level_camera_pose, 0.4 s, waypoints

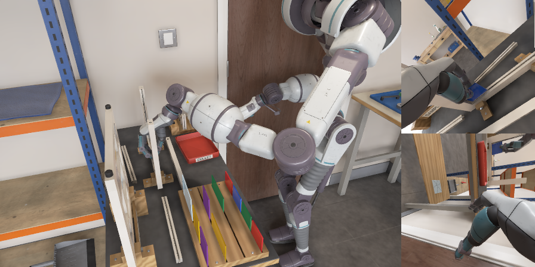R 160 794 1412, -45 69 57, -78 1 -62, 119, tips 21 -14 152, 30 130 154, 6 130 154. L -205 663 941, 0 99 -14, 98 3 19, 0, tips 23 -50 153, 31 -69 152, 5 -68 154. Base. Camera 774, -2 53 85, 100 4 0
R540698603455569557422501438119t500500500i500500500m500500500 L449666485500599486598503519000t500500500i500500500m500500500 B500500500

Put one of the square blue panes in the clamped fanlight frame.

L449668485500599486598503518000t503476490i499514494m501510495
